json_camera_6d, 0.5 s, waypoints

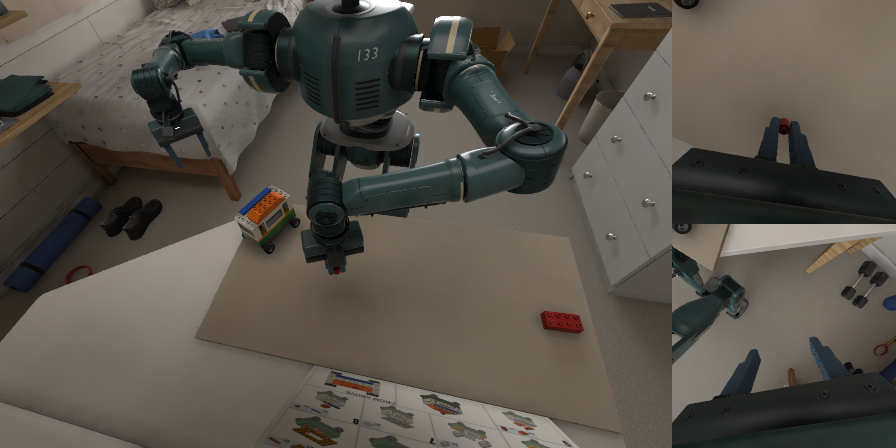R -390 -183 837, 7 61 79, -84 46 -28, 69. L 1 92 653, 8 61 79, 98 -19 5, 15. Base. Camera 653, -7 -61 -79
{"right": {"position": [-0.390, -0.183, 0.837], "rotation": [0.531, 0.646, -0.548, -0.844, 0.460, -0.275], "gripper": 0.069}, "left": {"position": [0.001, 0.092, 0.653], "rotation": [-0.179, -0.770, 0.612, 0.981, -0.187, 0.051], "gripper": 0.015}, "base": [0.000, 0.000, 0.000]}

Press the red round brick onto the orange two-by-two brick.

{"right": {"position": [-0.390, -0.183, 0.837], "rotation": [0.531, 0.646, -0.549, -0.844, 0.460, -0.275], "gripper": 0.069}, "left": {"position": [-0.118, -0.035, 0.672], "rotation": [-0.414, -0.697, 0.586, 0.907, -0.374, 0.195], "gripper": 0.000}, "base": [0.000, 0.000, 0.000]}
